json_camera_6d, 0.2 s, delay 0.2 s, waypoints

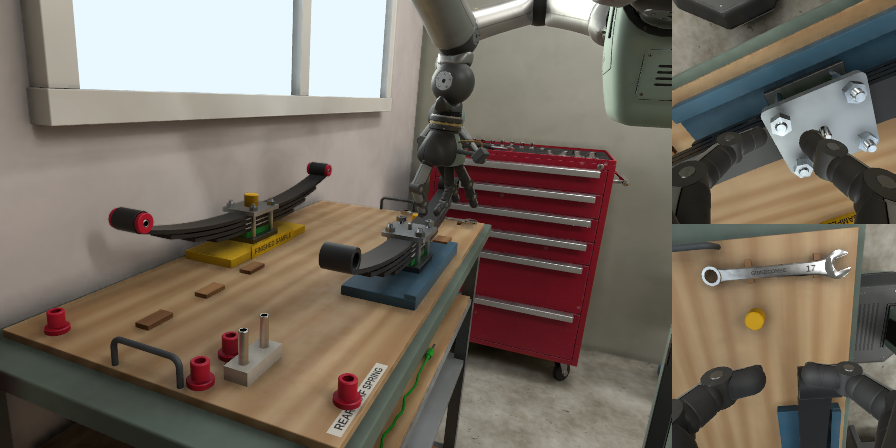R 274 -166 1265, -4 96 26, 91 14 -39, 23, tips 0 -21 128, 23 98 133, 0 20 131, -23 102 129. L 182 -31 943, -12 96 25, -78 6 -62, 24, tips 0 21 144, 23 -102 129, 0 -20 146, -23 -103 129. Base. Camera 343, 5 -96 -26
{"right": {"position": [0.274, -0.166, 1.265], "rotation": [0.417, -0.223, 0.881, 0.908, 0.145, -0.393], "gripper": 0.023, "thumb": [0.000, -0.021, 0.128], "index": [0.023, 0.098, 0.133], "middle": [0.000, 0.020, 0.131], "ring": [-0.023, 0.102, 0.129]}, "left": {"position": [0.182, -0.031, 0.943], "rotation": [0.613, 0.271, -0.742, -0.780, 0.063, -0.622], "gripper": 0.024, "thumb": [0.000, 0.021, 0.144], "index": [0.023, -0.102, 0.129], "middle": [0.000, -0.020, 0.146], "ring": [-0.023, -0.103, 0.129]}, "base": [0.000, 0.000, 0.000]}

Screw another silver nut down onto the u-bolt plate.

{"right": {"position": [0.274, -0.166, 1.264], "rotation": [0.418, -0.227, 0.880, 0.908, 0.138, -0.396], "gripper": 0.023, "thumb": [0.000, -0.022, 0.129], "index": [0.023, 0.102, 0.129], "middle": [0.000, 0.020, 0.131], "ring": [-0.023, 0.102, 0.130]}, "left": {"position": [0.182, -0.027, 0.945], "rotation": [0.889, 0.215, -0.405, -0.441, 0.160, -0.883], "gripper": 0.024, "thumb": [0.000, 0.021, 0.144], "index": [0.023, -0.102, 0.130], "middle": [0.000, -0.020, 0.146], "ring": [-0.023, -0.103, 0.129]}, "base": [0.000, 0.000, -0.001]}
